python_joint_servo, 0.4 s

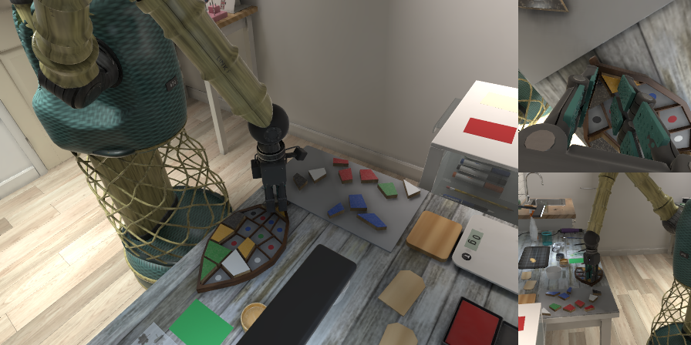R joints 142 17 7 120 -41 -28 7, 629 -254 46, 0 0 -100, 43 -90 0, 29. Torso joints 531. Camera 868 -811 668, -34 68 -65, 93 36 -10
arm.servo_j([2.476, 0.300, 0.129, 2.102, -0.713, -0.488, 0.126])
arm.gripper.move(0.029)
torso.move(0.531)

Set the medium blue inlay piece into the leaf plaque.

arm.servo_j([2.476, 0.296, 0.147, 2.038, -0.649, -0.545, 0.175])
arm.gripper.move(0.038)
